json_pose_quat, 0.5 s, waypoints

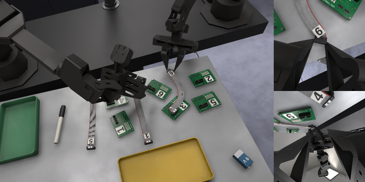R 341 -4 71, -48 65 -59, -76 -64 -9, 36. L 290 126 12, 34 -24 -91, -59 -80 -1, 25. Camera 762 -80 630, -55 8 -83, 27 96 -9
{"right": {"position": [0.341, -0.004, 0.071], "rotation": [0.228, -0.817, 0.357, 0.392], "gripper": 0.036}, "left": {"position": [0.290, 0.126, 0.012], "rotation": [0.062, 0.928, -0.307, 0.204], "gripper": 0.025}}

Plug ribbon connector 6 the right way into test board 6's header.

{"right": {"position": [0.342, -0.004, 0.071]}, "left": {"gripper": 0.014}}
